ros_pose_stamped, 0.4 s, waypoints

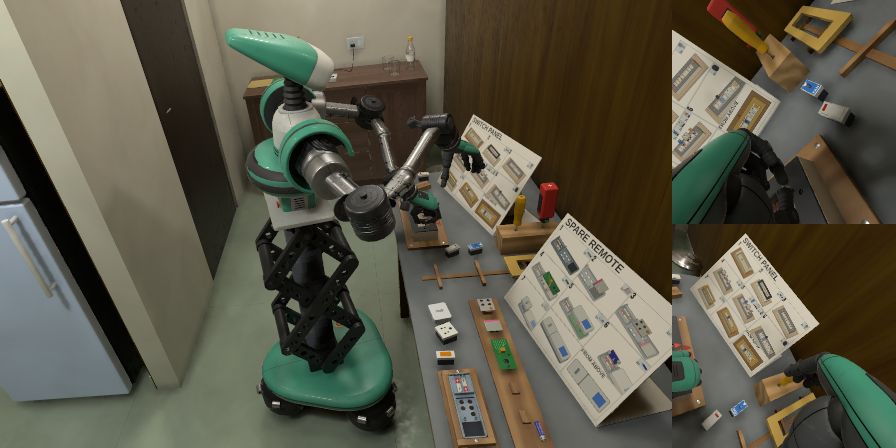R 412 -253 323, 1 0 -100, 91 41 1, 96, tips 15 -12 123, 21 106 124, 4 106 125, -13 107 122, -28 104 102. L 384 -105 71, 4 18 -98, -97 25 1, 0, tips 18 -35 107, 19 -54 108, 7 -45 65, -10 -42 57, -21 -41 52. Base. Camera -162 -1321 993, 16 81 -56, 96 -26 -10
right_pose: {position: {x: 0.4119, y: -0.2526, z: 0.3231}, orientation: {x: 0.543, y: 0.839, z: 0.002, w: 0.003}}
right_gripper: {position: 0.0960}
right_thumb: {thumb_x: 0.0150, thumb_y: -0.0120, thumb_z: 0.1231}
right_index: {index_x: 0.0211, index_y: 0.1057, index_z: 0.1242}
right_middle: {middle_x: 0.0040, middle_y: 0.1063, middle_z: 0.1253}
right_ring: {ring_x: -0.0125, ring_y: 0.1067, ring_z: 0.1216}
right_little: {little_x: -0.0281, little_y: 0.1044, little_z: 0.1022}
left_pose: {position: {x: 0.3844, y: -0.1045, z: 0.0713}, orientation: {x: -0.609, y: 0.787, z: 0.061, w: 0.071}}
left_gripper: {position: 0.0000}
left_thumb: {thumb_x: 0.0178, thumb_y: -0.0348, thumb_z: 0.1067}
left_index: {index_x: 0.0193, index_y: -0.0537, index_z: 0.1077}
left_middle: {middle_x: 0.0068, middle_y: -0.0446, middle_z: 0.0648}
left_ring: {ring_x: -0.0103, ring_y: -0.0424, ring_z: 0.0574}
left_little: {little_x: -0.0215, little_y: -0.0414, little_z: 0.0524}
base: {forward: 0.0000, left: 0.0000, turn_left: 0.000}

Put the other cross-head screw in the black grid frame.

right_pose: {position: {x: 0.4123, y: -0.2527, z: 0.3232}, orientation: {x: 0.544, y: 0.839, z: 0.003, w: 0.001}}
right_thumb: {thumb_x: 0.0149, thumb_y: -0.0120, thumb_z: 0.1231}
right_index: {index_x: 0.0211, index_y: 0.1056, index_z: 0.1243}
right_ring: {ring_x: -0.0126, ring_y: 0.1067, ring_z: 0.1216}
left_pose: {position: {x: 0.3853, y: -0.1033, z: 0.0717}, orientation: {x: -0.609, y: 0.784, z: 0.061, w: 0.105}}
left_thumb: {thumb_x: 0.0181, thumb_y: -0.0385, thumb_z: 0.1051}
left_index: {index_x: 0.0190, index_y: -0.0503, index_z: 0.1059}
left_middle: {middle_x: 0.0068, middle_y: -0.0437, middle_z: 0.0647}
left_ring: {ring_x: -0.0096, ring_y: -0.0418, ring_z: 0.0580}
left_little: {little_x: -0.0210, little_y: -0.0413, little_z: 0.0523}
base: {forward: -0.0003, left: 0.0000, turn_left: 0.000}
